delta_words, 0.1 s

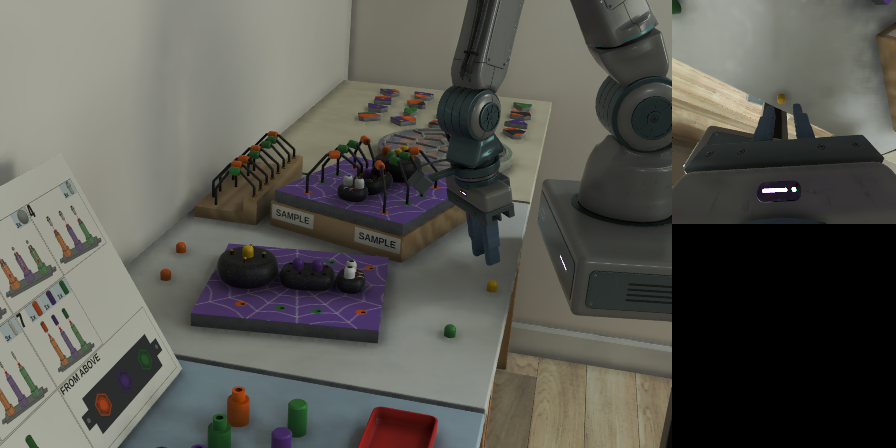R 251 555 1335, 22 97 10, -40 0 91, 26. Base. Camera 1419, 2 36 93, 100 -5 0

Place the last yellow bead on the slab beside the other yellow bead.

R right 14 down 14 away 2 cw 1 tipright 1 B500500500
